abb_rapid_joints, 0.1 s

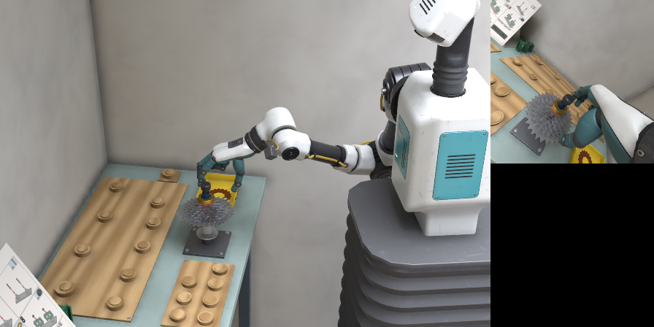R joints -6 30 130 13 -68 23, 442 -315 170, 26 -2 -97, 96 -6 26, 69, tips 14 6 124, 24 93 125, 6 87 125, -10 41 66, -21 39 60. Torso joints 366. Base. Camera 495 1290 1208, -6 -85 -52, -100 7 0
MoveAbsJ [-6.4,29.7,129.6,12.8,-68.1,23.0], vmax, fine, tool0;
g_MoveTo 69.4;
Set_thumb [14.4,5.9,124.5];
Set_index [24.1,93.2,124.8];
Set_middle [5.9,87.2,125.0];
Set_ring [-9.9,40.6,66.2];
Set_little [-21.4,38.9,59.6];
Set_torso [366.0];
Set_base [0.0,0.0,0.0];

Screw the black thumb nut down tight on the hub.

MoveAbsJ [-9.9,31.6,132.2,12.2,-67.2,25.7], vmax, fine, tool0;
g_MoveTo 64.9;
Set_thumb [14.9,5.5,124.4];
Set_index [23.1,84.3,125.8];
Set_middle [5.9,86.4,124.9];
Set_ring [-9.9,40.6,66.3];
Set_little [-21.2,38.9,59.8];
Set_base [-0.1,-0.1,0.0];
